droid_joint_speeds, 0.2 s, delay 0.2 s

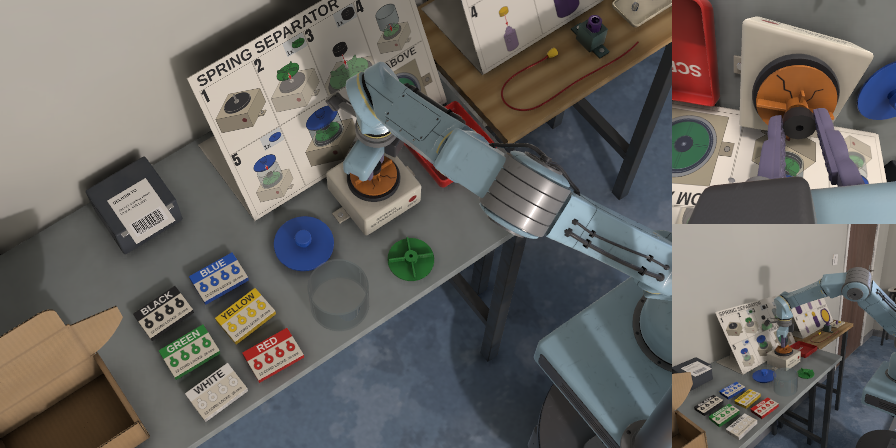R joints -56 46 -49 86 16 77 133, 562 269 886, 0 1 -100, -43 90 1, 26. Torso joints 412. Camera -221 815 2521, 39 -23 -89, -57 -82 -4

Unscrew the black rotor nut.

[0.33, -0.11, 0.63, -0.11, -0.43, -0.13, -1.71, 0.77, 0.000]
